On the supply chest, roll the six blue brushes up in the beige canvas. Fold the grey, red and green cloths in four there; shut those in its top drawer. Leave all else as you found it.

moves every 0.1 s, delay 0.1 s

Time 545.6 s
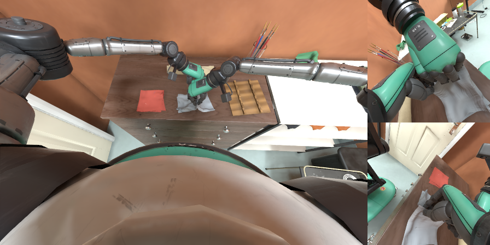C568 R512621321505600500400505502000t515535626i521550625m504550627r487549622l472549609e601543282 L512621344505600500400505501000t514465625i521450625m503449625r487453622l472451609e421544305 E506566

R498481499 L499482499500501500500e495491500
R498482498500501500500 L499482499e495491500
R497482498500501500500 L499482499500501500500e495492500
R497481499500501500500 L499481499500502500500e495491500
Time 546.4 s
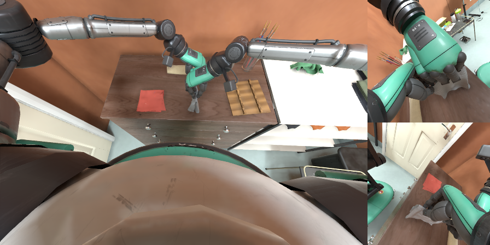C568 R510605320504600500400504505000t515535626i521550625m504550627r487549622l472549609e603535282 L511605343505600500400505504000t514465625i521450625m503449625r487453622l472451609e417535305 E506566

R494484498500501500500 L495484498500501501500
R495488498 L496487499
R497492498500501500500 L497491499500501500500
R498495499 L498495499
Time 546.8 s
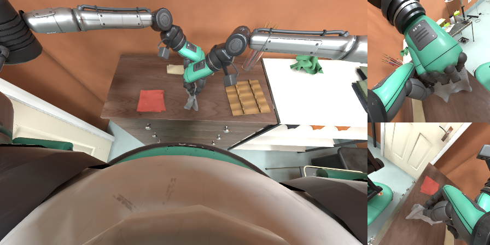C568 R508599319504600500400504506000t515535626i521550625m504550627r487548622l472549609e603532282 L509599342504600500400504505000t514465625i521450625m503449625r487453622l472451609e414532304 E506566

hold
hold
hold
hold
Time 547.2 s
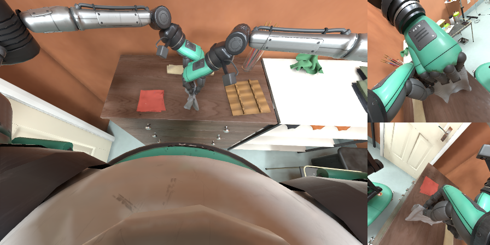C568 R507599319504600500400504506000t515535626i521550625m504550627r487548622l472549609e603532282 L509598342504600500400504506000t514465625i521450625m503449625r487453622l472451609e414532304 E506566

hold
hold
hold
hold
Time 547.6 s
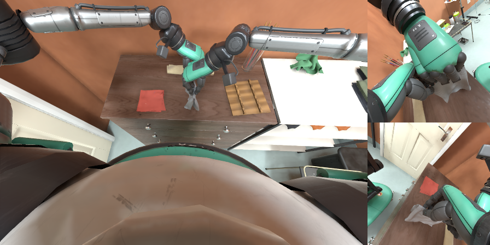C568 R507599319504600500400504506000t515535626i521550625m504550627r487548622l472549609e603532282 L509598342504600500400504506000t514465625i521450625m503449625r487453622l472451609e414532304 E506566

hold
hold
hold
hold
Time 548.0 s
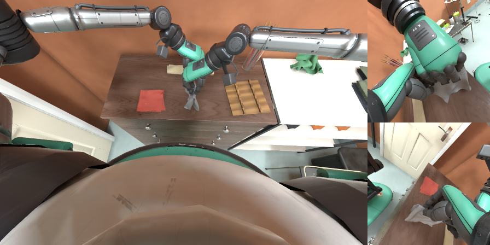C568 R507599319504600500400504506000t515535626i521550625m504550627r487548622l472549609e603532282 L509598342504600500400504506000t514465625i521450625m503449625r487453622l472451609e414532304 E506566

hold
hold
hold
hold
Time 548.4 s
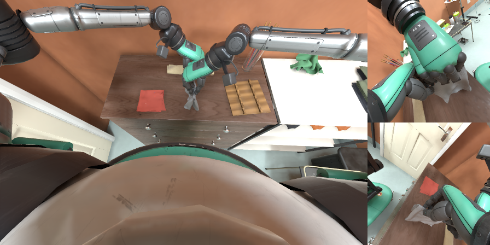C568 R507599319504600500400504506000t515535626i521550625m504550627r487548622l472549609e603532282 L509598342504600500400504506000t514465625i521450625m503449625r487453622l472451609e414532304 E506566

hold
hold
hold
hold
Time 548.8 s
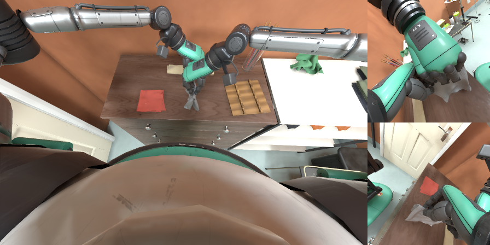C568 R507599319504600500400504506000t515535626i521550625m504550627r487548622l472549609e603532282 L509598342504600500400504506000t514465625i521450625m503449625r487453622l472451609e414532304 E506566

hold
hold
B500504500
B500514500
